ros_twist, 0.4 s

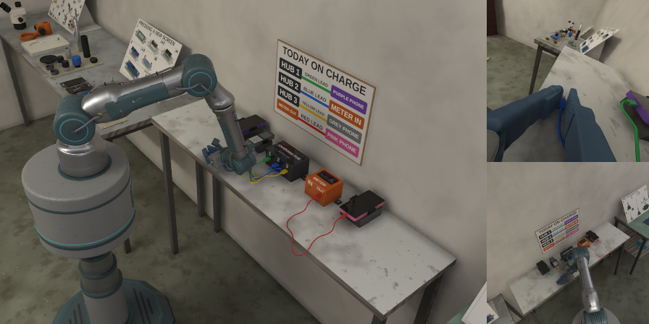R 505 116 869, -19 92 -35, 96 25 13, 10. Base. Camera -7 -1445 2024, 31 74 -59, 92 -38 1

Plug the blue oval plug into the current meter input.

twist: {linear: {x: 0.002, y: 0.000, z: 0.029}, angular: {x: 0.01, y: 0.00, z: 0.00}}
gripper: {position: 0.005}
cmd_vel: {linear: {x: 0.000, y: 0.000}, angular: {z: 0.000}}
